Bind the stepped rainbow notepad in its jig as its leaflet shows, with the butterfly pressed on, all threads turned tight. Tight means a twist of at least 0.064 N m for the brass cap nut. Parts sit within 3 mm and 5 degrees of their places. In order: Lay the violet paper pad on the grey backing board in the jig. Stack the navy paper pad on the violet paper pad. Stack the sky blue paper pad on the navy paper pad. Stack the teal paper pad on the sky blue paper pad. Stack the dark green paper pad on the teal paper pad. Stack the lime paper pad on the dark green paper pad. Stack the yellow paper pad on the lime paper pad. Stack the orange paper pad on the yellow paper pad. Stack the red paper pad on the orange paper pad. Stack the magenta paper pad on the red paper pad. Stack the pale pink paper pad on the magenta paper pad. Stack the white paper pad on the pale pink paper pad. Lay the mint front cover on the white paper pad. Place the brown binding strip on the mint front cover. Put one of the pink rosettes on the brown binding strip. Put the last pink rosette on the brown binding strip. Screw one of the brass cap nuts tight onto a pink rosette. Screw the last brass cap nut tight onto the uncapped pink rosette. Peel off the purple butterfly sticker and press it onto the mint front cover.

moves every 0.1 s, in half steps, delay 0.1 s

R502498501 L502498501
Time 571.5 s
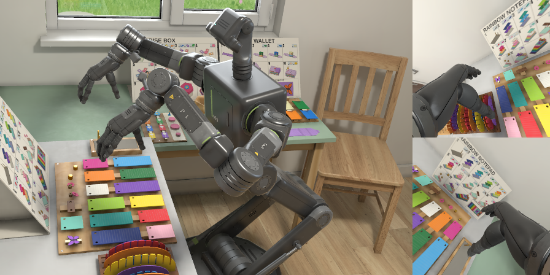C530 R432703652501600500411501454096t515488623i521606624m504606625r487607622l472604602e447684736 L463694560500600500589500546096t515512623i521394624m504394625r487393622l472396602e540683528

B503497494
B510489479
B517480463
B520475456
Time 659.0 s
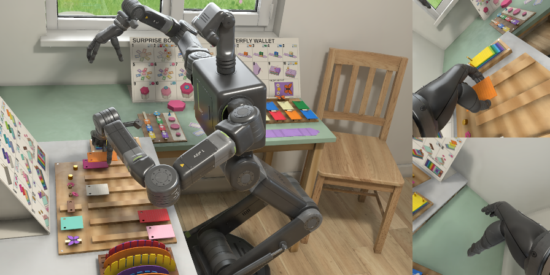C530 R423703736500600500406500467096t515488623i521606624m504606625r487607622l472604602e495690793 L441749646500600501526501404052t515487624i524420625m506420625r490458556l478458551e490719561

L501468596t502470494i498516498
L502476598
L502486598m499515496
L501492594
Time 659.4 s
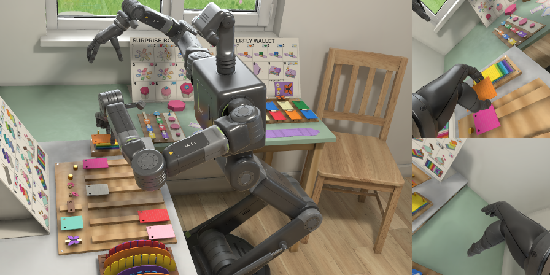C530 R423703736500600500406500467096t515488623i521606624m504606625r487607622l472604602e495690793 L441745669500600501526501404052t515487624i523420626m506420625r490457556l478458551e480717576

L501500575e475490559
L502510547
L502512520
L504510506
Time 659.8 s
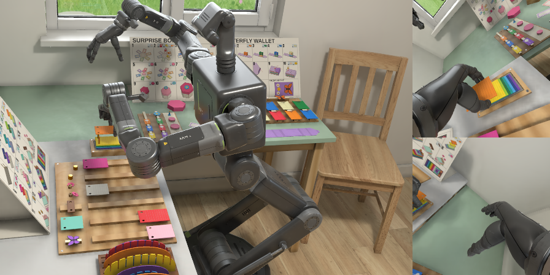C530 R423703736500600500406500467096t515488623i521606624m504606625r487607622l472604602e495690793 L441746678500600501526501404052t515487624i523420626m506420625r490457556l478458551e477716585

hold
hold
hold
L501500498
L501504498501500498500
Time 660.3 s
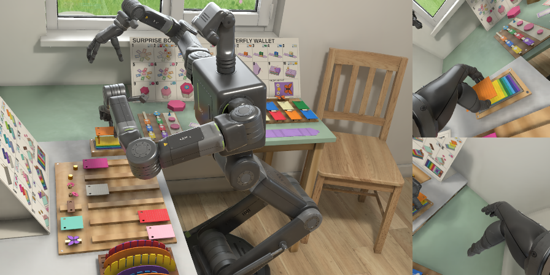C530 R423703736500600500406500467096t515488623i521606624m504606625r487607622l472604602e495690793 L441747678500600501526501404052t515487624i523420626m506420625r490457556l478458551e477717585

L503510499
L503512499
L503508499
hold
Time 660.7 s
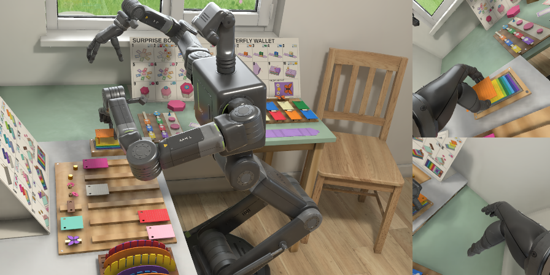C530 R423703736500600500406500467096t515488623i521606624m504606625r487607622l472604602e495690793 L441750678501600501526501404052t515487624i523420626m506420625r490457556l478458551e477718585

hold
hold
L504506501
L504512501
L503510499
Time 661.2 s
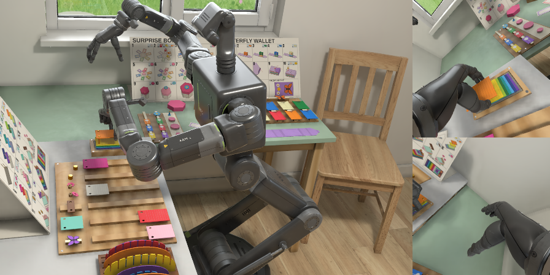C530 R423703736500600500406500467096t515488623i521606624m504606625r487607622l472604602e495690793 L441751678501600501526501404052t515487624i523420626m506420625r490457556l478458551e478719585

L499504496
hold
L501498496
hold
hold
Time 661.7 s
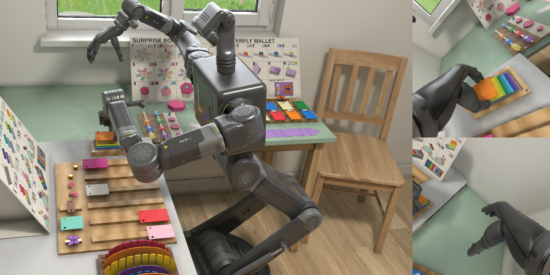C530 R423703736500600500406500467096t515488623i521606624m504606625r487607622l472604602e495690793 L441752678501600501526501404052t515487624i523420626m506420625r490457556l478458551e478719585

L503506499
L503516499
L503522499
L503518499t501478497i500511499m500511498
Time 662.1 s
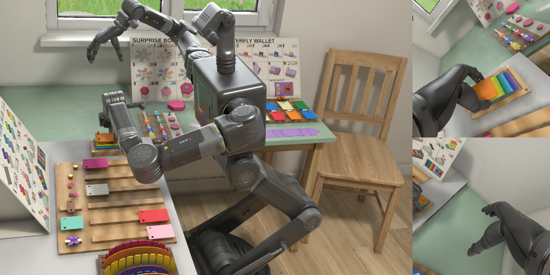C530 R423703736500600500406500467096t515488623i521606624m504606625r487607622l472604602e495690793 L441756678501600501526501403052t515487624i523420626m506420625r490457556l478458551e479721585

L502510501t500492500i500504500m500504500
Lt500501500i500499500m500499500
Lt500501500i499498500
L503498499t500501500i500498500m500498500
Lt500501500i500498500m500498500
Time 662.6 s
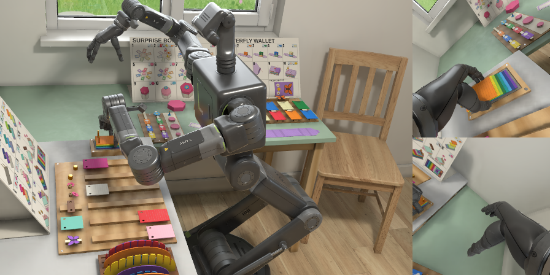C530 R423703736500600500406500467096t515488623i521606624m504606625r487607622l472604602e495690793 L441757678501600501526501404057t515490625i523418626m506418625r490457556l478458551e479722585

Lt500505500i500495500m500494500r500501501l500501501
Lt500506500i500494500m500493500r500501502
Lt500504500i500496500m500496500r500502506l501502505
Lt500501500r500501504l501501503
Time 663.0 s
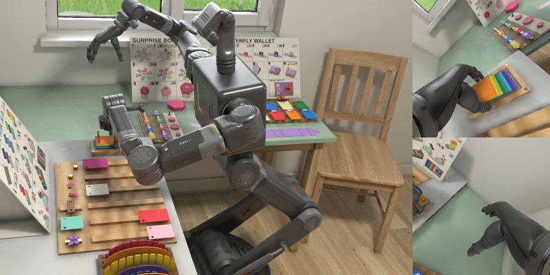C530 R423703736500600500406500467096t515488623i521606624m504606625r487607622l472604602e495690793 L441756678501600501526501404068t515495625i523413626m506412626r490458558l478459552e479722585

Lt500499500r500501507l501501506
hold
Lr500501504l500501504
Ll500500502
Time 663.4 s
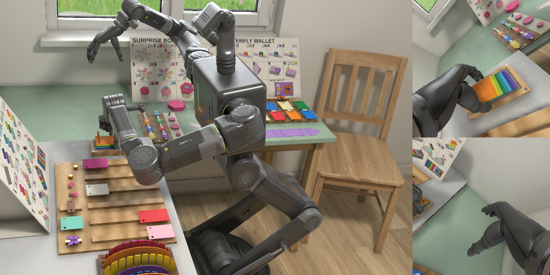C530 R423703736500600500406500467096t515488623i521606624m504606625r487607622l472604602e495690793 L441756678501600501526501404067t515494625i523413626m506412626r490460566l479461559e479722585

Lr500500501l500500501
hold
L503488499
L503472499
L508454490
L516442472
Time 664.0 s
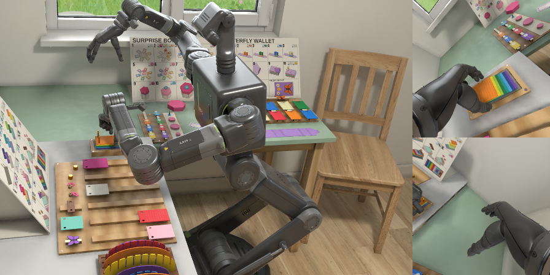C530 R423703736500600500406500467096t515488623i521606624m504606625r487607622l472604602e495690793 L441753678501600501526501404067t515494625i523413626m506412626r490460566l479461559e478720584

L530450445i500499500m500501500
L540474421t501491500i500503500m500505499r500500499l500500499
L550496405500500500500t500499500i500501500m500502500r499500500l501500500e544504411
L553504404t500492500i500503500m500504500r500500499e553506410
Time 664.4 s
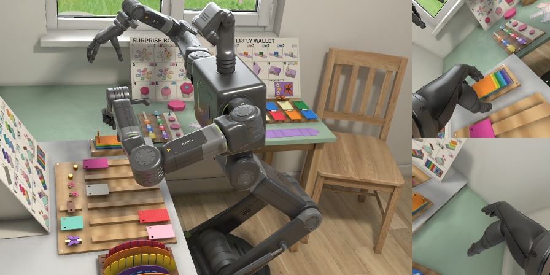C530 R423703736500600500406500467096t515488623i521606624m504606625r487607622l472604602e495690793 L448745665500600502526501404061t515491625i523414626m506415625r490460566l478461559e484718569

L553508404500500500500t500503500i501500500m500499501r500500501l500500501e562508414
L553510404m500499500
L553510404i500499500
L553510404
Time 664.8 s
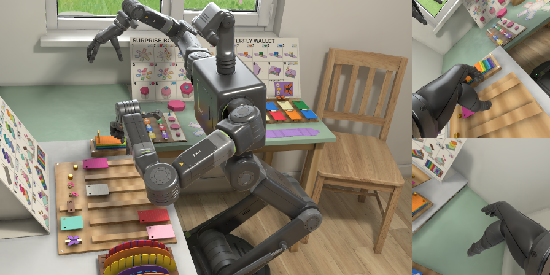C530 R423703736500600500406500467096t515488623i521606624m504606625r487607622l472604602e495690793 L458747645499600502527502404062t515492625i524415626m506415626r490460566l478461560e499720552

L551512403
L551512403
L553512402
L553510404
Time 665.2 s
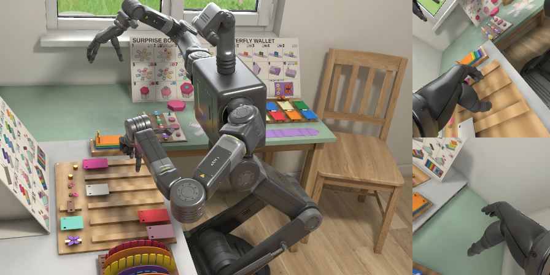C530 R423703736500600500406500467096t515488623i521606624m504606625r487607622l472604602e495690793 L470750622500600502527502404063t515492625i524414626m506414625r490460566l478461560e520719537

L551510403
L551510403e614462459
L551512403
L550510405
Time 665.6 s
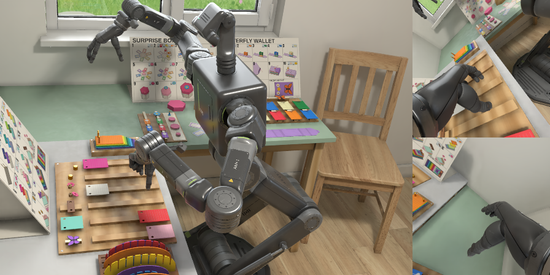C530 R423703736500600500406500467096t515488623i521606624m504606625r487607622l472604602e495690793 L481752602500600502527502404063t515492625i524414626m506414625r490460566l478461560e544712529

L549510407500500500500
L546510410
L539508425498500499500
L527506446
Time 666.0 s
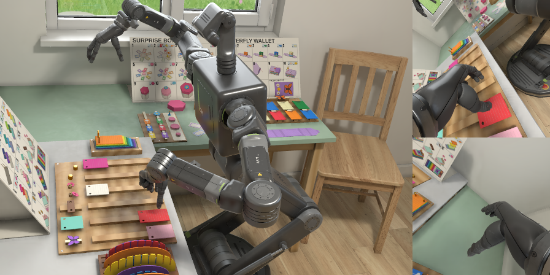C530 R423703735500600500406500467096t515488623i521606624m504606625r487607622l472604602e495690793 L491754584499600502527502404063t515492625i524414626m506414625r490460566l478461560e564702527

L515504469
L505500487
L501500496500500500500
hold
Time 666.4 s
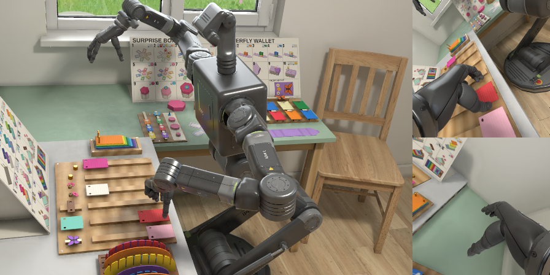C530 R423703735500600500406500467096t515488623i521606624m504606625r487607622l472604602e495690793 L493755580499600501527502404063t515492625i524414626m506414625r490460566l478461560e567699528

hold
hold
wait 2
L497500501
hold
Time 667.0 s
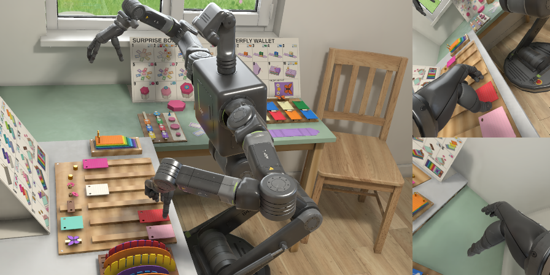C530 R423703735500600500406500467096t515488623i521606624m504606625r487607622l472604602e495690793 L493755580499600501527502404063t515492625i524414626m506414625r490460566l478461560e567700528

hold
hold
L499514497
L497528497500502500500
L499530497
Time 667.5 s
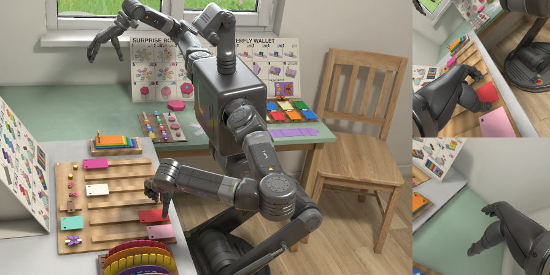C530 R423703736500600500406500467096t515488623i521606624m504606625r487607622l472604602e495690793 L492758580499600501526502404063t515492625i524414626m506414625r490460566l478461560e567701528

L500522500
L500516500
L498512499
hold
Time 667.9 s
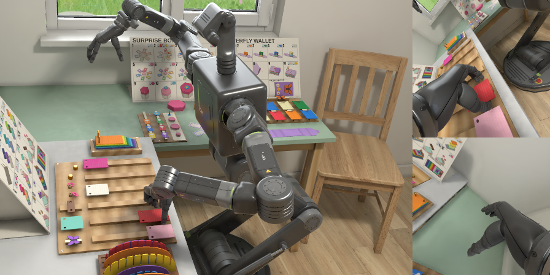C530 R423703735500600500406500467096t515488623i521606624m504606625r487607622l472604602e495690793 L492762580499600501526502403063t515492625i524414626m506414625r490460566l478461560e566702528

L501502498
hold
Lt500496500i500504500m500505500
Lt500490500i500510500
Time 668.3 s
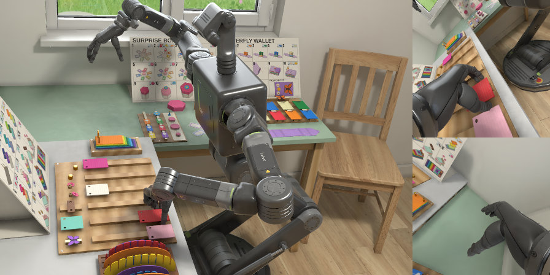C530 R423703735500600500406500467096t515488623i521606624m504606625r487607622l472604602e495690793 L492762580499600501526502403062t515492625i524415626m506415625r490460566l478461560e566702528

Lm500505500
Lt500502500i500500499m500501500
Lt501489499i499504499m500506499r500500498l501500499
Lt502475495i499511498m500512497r500500497l501500497
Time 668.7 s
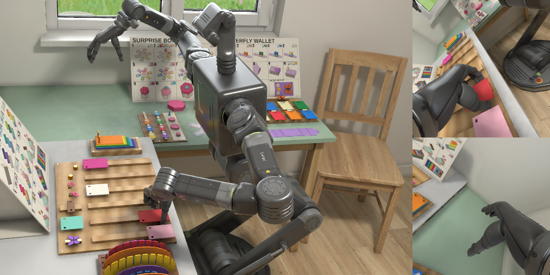C530 R423703735500600500406500467096t515488623i521606624m504606625r487607622l472604602e495690793 L492762580499600501526502403054t515488625i523419625m506419625r490460565l479461559e566702528

Lt503464492i499516498m500516496
Lt502467492i499517498m500516496r500500497l501500497
Lt502465491i499520497m500520495r500500497l501500497
hold
Lr500500497l500500498
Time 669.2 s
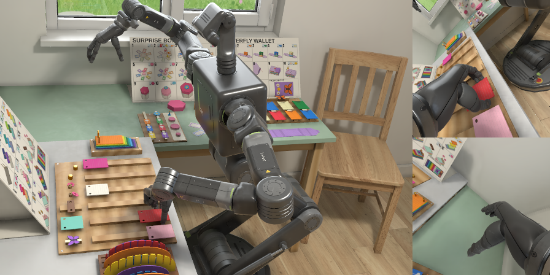C530 R423703735500600500406500467096t515488623i521606624m504606625r487607622l472604602e495690793 L492762580499600501526502403052t516487625i524420625m507420625r490460561l479461555e566702528

Lt502465491i498518497m499518495l500500498
Lt502467492i498517497m499517496r500499497l500500498
L500496500t502471494i498515498m499515497l500499498
L499482502t502473494i499514498r500499498
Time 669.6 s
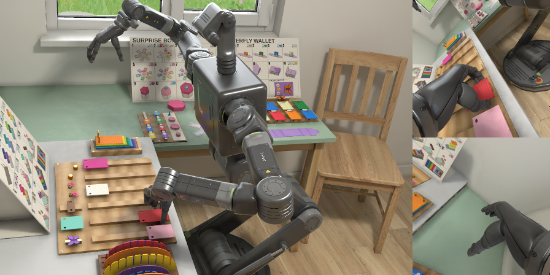C530 R423703735500600500406500467096t515488623i521606624m504606625r487607622l472604602e495690793 L492762580499600501526502403052t515487625i524420625m507420625r490459558l479460553e566702528

L495466507t502474495m499514497l500499499
L482464532i499513498r499499498l500499499
L468470561
L456478582t502472494i498514498r500499499l500499499e418542499
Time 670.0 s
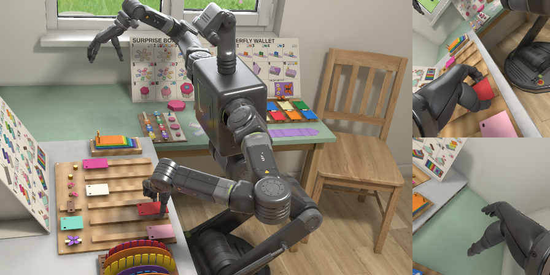C530 R423703735500600500406500467096t515488623i521606624m504606625r487607622l472604602e495690793 L489756587499600501526501403052t515487625i524420625m506420625r490458556l478459551e560705527

L452482589
L451484593t502470494i499515498m500515496r500498499
L453486594t502468493i499516498m500516496
L453486592t503467492m500517495
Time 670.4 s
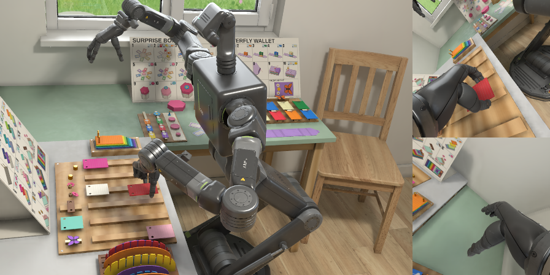C530 R423703736500600500406500467096t515488623i521606624m504606625r487607622l472604602e495690793 L478753606500600501526501403052t515487625i524420625m506420625r490457556l478458551e539714530

L451484591
L451484593t502468493e389518546
L452484594
L453486592
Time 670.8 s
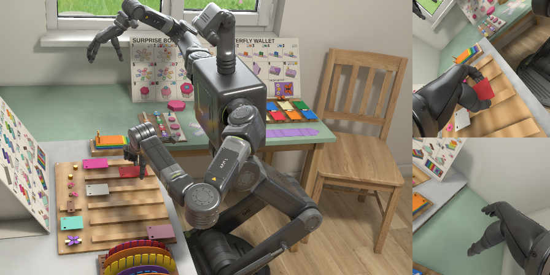C530 R423703736500600500406500467096t515488623i521606624m504606625r487607622l472604602e495690793 L468750626500600501526501403052t516487625i524420626m507420625r490457555l478458551e515719539

L453486592t502470493m499515496
L453484592t502471494i499515498
L453484592t502472494i499514498m499514497
L453484592
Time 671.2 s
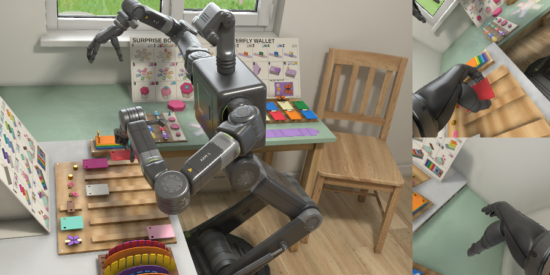C530 R423703736500600500406500467096t515488623i521606624m504606625r487607622l472604602e495690793 L456747648500600501526501403052t516487625i524420626m506420625r490457555l478458551e496720555

L453486592
L453488592
L456492590e446484583
L457494587
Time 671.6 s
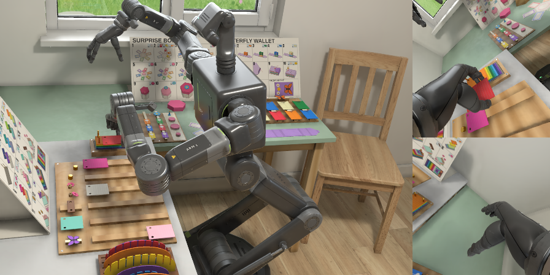C530 R423703736500600500406500467096t515488623i521606624m504606625r487607622l472604602e495690793 L446745668500600501526501403052t516487625i524420626m506420625r490457555l478458551e482718572

L460498579501498503500
L471506553
L486512529
L494512511
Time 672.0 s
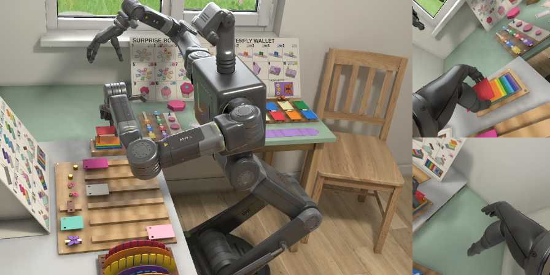C530 R423703736500600500406500467096t515488623i521606624m504606625r487607622l472604602e495690793 L441747678500600501526501404052t516487625i524420626m506420625r490457555l478458551e477717584

hold
L501500498
hold
Lt501472494
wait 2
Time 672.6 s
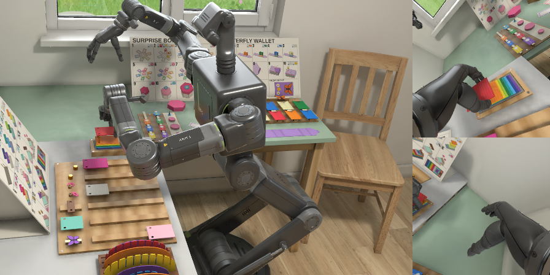C530 R423703736500600500406500467096t515488623i521606624m504606625r487607622l472604602e495690793 L441747678499600501527502404052t516487624i524420625m506420625r490457555l478458551e477717585

hold
L503498497
L505496498
hold
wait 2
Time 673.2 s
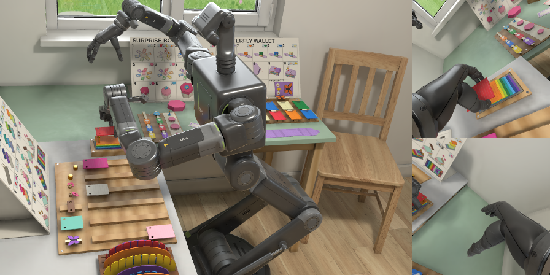C530 R423703736500600500406500467096t515488623i521606624m504606625r487607622l472604602e495690793 L441747678499600501527502404052t516487624i524420625m506420625r490457555l478458551e477717585

L503500499500502500500
L501504498
L501510498
L503514499
hold
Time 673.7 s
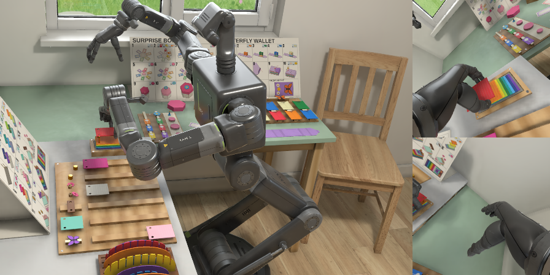C530 R423703736500600500406500467096t515488623i521606624m504606625r487607622l472604602e495690793 L441749678499600501526501403052t516487624i524420625m506420625r490457555l478458551e477718585

hold
hold
L502506501
L502512501499500502500
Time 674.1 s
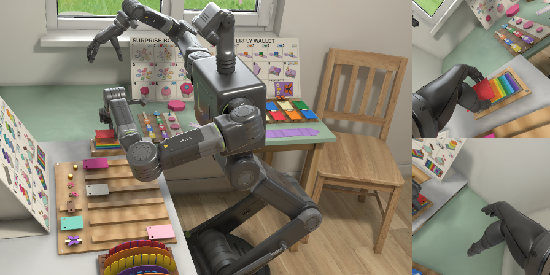C530 R423703736500600500406500467096t515488623i521606624m504606625r487607622l472604602e495690793 L441750678499600501526501403052t516487624i524420626m506420625r490457555l478458551e478719585

L503510499
L502504494
hold
hold
